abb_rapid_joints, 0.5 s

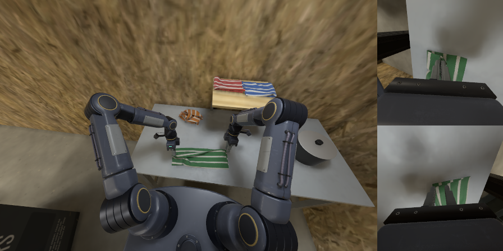R joints -4 60 -10 84 -11 56 -87, 469 -190 43, -32 4 -95, -95 -9 31, 23. L joints 22 58 28 103 -45 56 -45, 384 152 47, -35 -12 -93, 93 9 -36, 2. Torso joints 584. Base. Head 8 52. Camera 48 11 791, 61 9 -79, 14 -99 0
T_ROB_R: MoveAbsJ [-3.8,59.6,-10.4,83.8,-10.6,55.5,-86.9], vmax, fine, tool0;
T_ROB_R: g_MoveTo 22.9;
T_ROB_L: MoveAbsJ [21.7,57.6,28.0,102.6,-45.0,56.1,-45.0], vmax, fine, tool0;
T_ROB_L: g_MoveTo 2.4;
Set_torso [583.9];
Set_base [0.0,0.0,0.0];
Set_head [8.0,52.0];

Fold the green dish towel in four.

T_ROB_R: MoveAbsJ [-4.8,56.5,-10.1,83.2,-10.5,59.5,-86.7], vmax, fine, tool0;
T_ROB_L: MoveAbsJ [21.7,54.7,27.3,108.9,-47.0,51.0,-41.8], vmax, fine, tool0;
T_ROB_L: g_MoveTo 0.2;
Set_base [0.0,0.1,0.0];
Set_head [7.9,51.9];
